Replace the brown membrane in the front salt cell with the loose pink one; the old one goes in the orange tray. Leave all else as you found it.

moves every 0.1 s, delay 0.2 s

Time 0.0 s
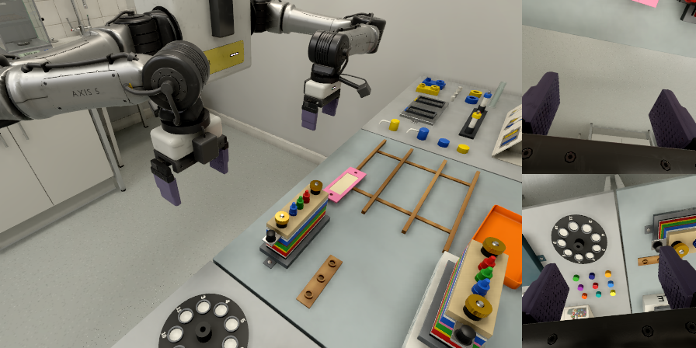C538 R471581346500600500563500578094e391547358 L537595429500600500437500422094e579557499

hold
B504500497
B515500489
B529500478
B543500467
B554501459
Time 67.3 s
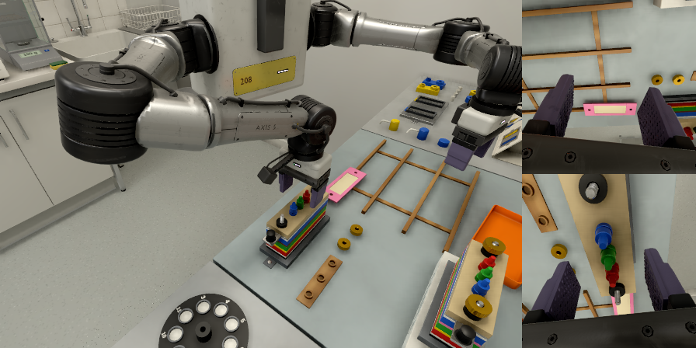C538 R520611371500600500423500563068e451542332 L603589374500600500419500442068e626552452

R500525500
R500522500
R500517500
R500509500
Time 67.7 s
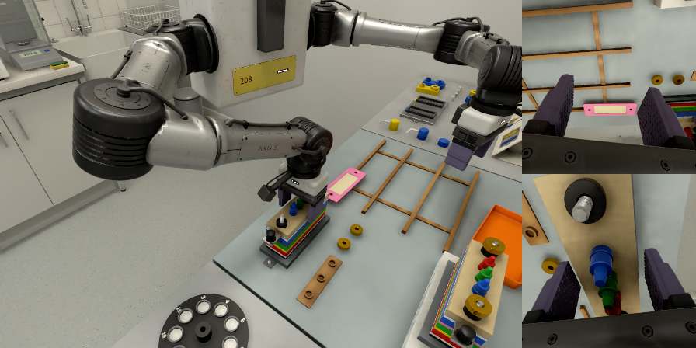C538 R520622371500600500423500563068e453548332 L602589374500600500419500442068e626552452

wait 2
R500500500500500500460
R500500500500500500460
R500500500500500500460
hold
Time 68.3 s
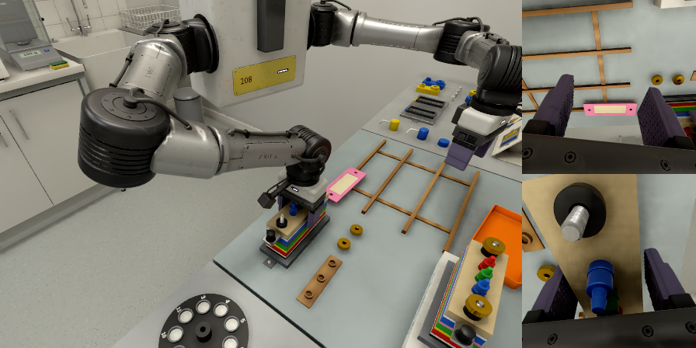C538 R520626371500600500423500563068e454551332 L603589374500600500419500442068e626552452

R500499500500500500460
R500500500500500500460
R500500500500500500490
R500500500500500500490
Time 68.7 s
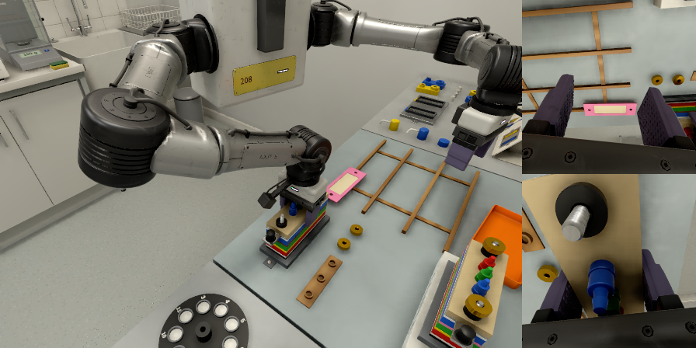C538 R520626371500600500423500563056e454551332 L603589374500600500419500442068e626552452

R500500500500500500490
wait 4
R500494500
R500487500
R500479500
R500473500 L499500499
R500470500e497481501 L493502500500503500500
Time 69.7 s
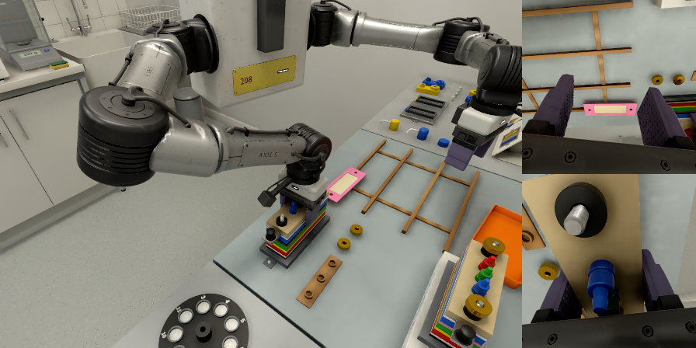C538 R520624371500600500423500563056e454550332 L603589374500600500419500442068e626552452

R500471500e497480501 L485504500500507500500
R500473499e496482501 L474507500500513500500
R499473499e494484501 L465508499499519500500
R495473497e491485502 L456512500500523500500
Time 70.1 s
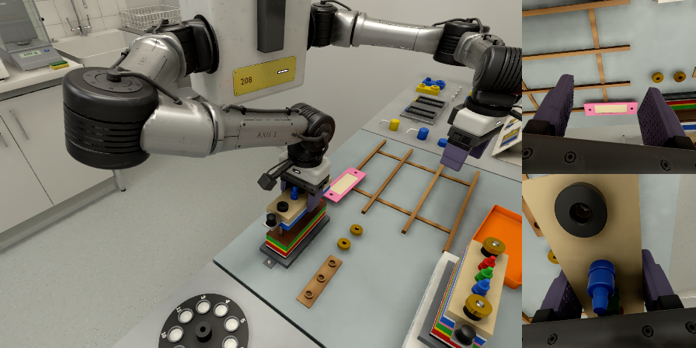C538 R520611371500600500423500563056e452541332 L598590374500600500415500448068e625552450

R490472495e484484502 L449513500500524500500
R481476489e471487502 L445514499500524501500
R471480484e460492504 L445513499500524501500
R461485479e448496507 L445513500500524500500
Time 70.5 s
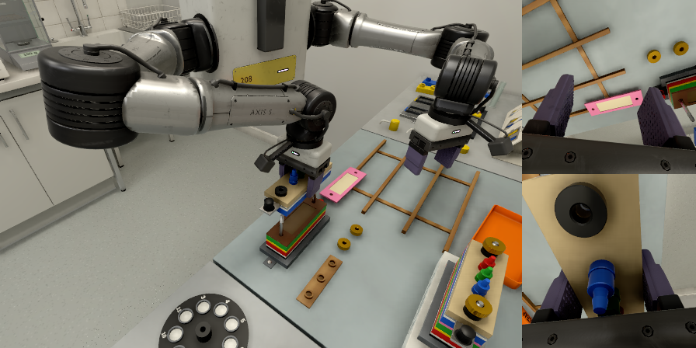C538 R517601369500600500423500563056e444535332 L579595374500600500402500478068e620555442

R455489476e442499511 L445513500500525500500
R454492471 L445514499500525500500
R457492467 L445513499500524500500
R461492462 L445513499500524500500
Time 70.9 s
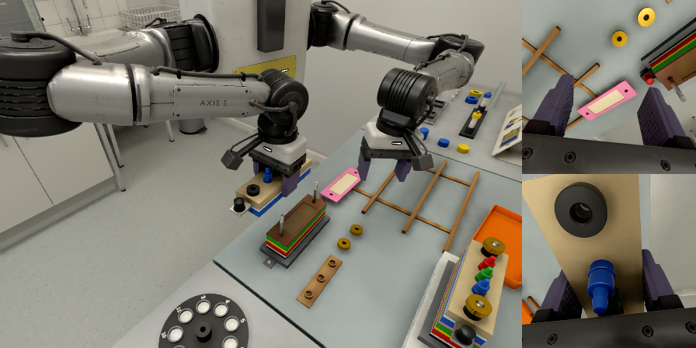C538 R500595360500600500422500563056e420535336 L556600373500600500401500514068e611559431

R465491457 L447513500500524500500
R470491453 L453511500500522501500
R475491452e478502512 L461509499500519501500
R480491453e487499508 L472507499500514500500
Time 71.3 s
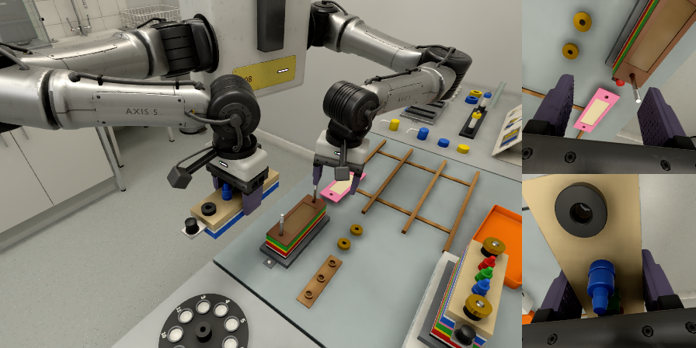C538 R486593346500600500422500563056e405538342 L536605373500600500410500544068e601562422

R483492455e492499505 L480505499500509500500
R487493461 L490502500
R490494467 L497501500
R494495475
